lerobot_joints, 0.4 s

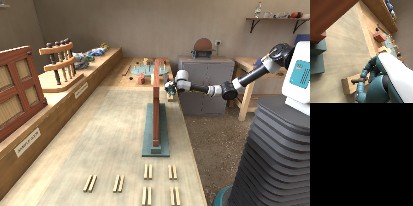R joints 30 25 71 -20 -82 41, 503 -553 74, -18 -26 -95, 56 -82 12, 2, tips 18 34 106, 18 59 108, 6 44 67, -10 42 60, -22 40 54. Torso joints 402. Base. Camera 837 611 598, -16 -88 -44, -98 18 1
{"j1.pos": 29.7, "j2.pos": 25.4, "j3.pos": 71.4, "j4.pos": -20.0, "j5.pos": -82.0, "j6.pos": 41.3, "grip.pos": 3, "thumb_x.pos": 17.6, "thumb_y.pos": 34.1, "thumb_z.pos": 105.6, "index_x.pos": 18.2, "index_y.pos": 59.1, "index_z.pos": 107.5, "middle_x.pos": 6.3, "middle_y.pos": 43.9, "middle_z.pos": 67.3, "ring_x.pos": -9.6, "ring_y.pos": 41.9, "ring_z.pos": 59.5, "little_x.pos": -21.7, "little_y.pos": 40.5, "little_z.pos": 54.2, "t1.pos": 401.6, "forward.pos": 0.0, "left.pos": 0.0, "turn_left.pos": 0.0}

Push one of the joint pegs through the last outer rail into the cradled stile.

{"j1.pos": 26.3, "j2.pos": 23.2, "j3.pos": 75.4, "j4.pos": -23.0, "j5.pos": -79.6, "j6.pos": 60.2, "grip.pos": 0, "thumb_x.pos": 17.7, "thumb_y.pos": 35.2, "thumb_z.pos": 105.4, "index_x.pos": 18.3, "index_y.pos": 57.4, "index_z.pos": 106.8, "middle_x.pos": 6.3, "middle_y.pos": 44.3, "middle_z.pos": 67.0, "ring_x.pos": -9.7, "ring_y.pos": 41.7, "ring_z.pos": 58.6, "little_x.pos": -21.4, "little_y.pos": 40.7, "little_z.pos": 53.9, "t1.pos": 401.5, "forward.pos": -0.1, "left.pos": 0.1, "turn_left.pos": 0.0}
